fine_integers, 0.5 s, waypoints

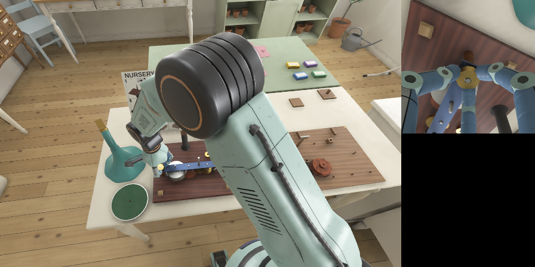R 387 309 88, 0 -1 -100, 99 -13 0, 21, tips 0 -19 146, 16 9 145, -16 10 145. Base. Head -8 54. Camera 43 199 759, 58 -8 -81, -14 -99 0
38744,30941,8792,23552,20748,-132,2078,0,-1860,14555,1571,918,14528,-1552,982,14535,0,0,0,-1417,9426

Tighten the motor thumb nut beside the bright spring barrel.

38624,30975,8836,29326,11189,-77,559,0,-356,13775,-306,-143,13397,167,-307,13430,5,1,1,-1443,9426
